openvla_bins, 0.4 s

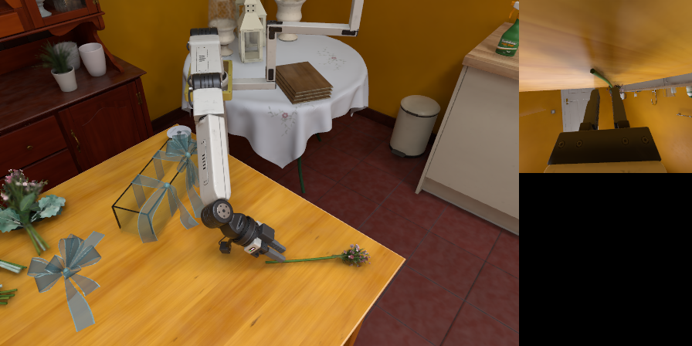R 49 192 889, 76 54 38, 9 -65 75, 18. Camera 761, 0 -76 -65

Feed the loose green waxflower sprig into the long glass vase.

132 139 136 128 130 126 66
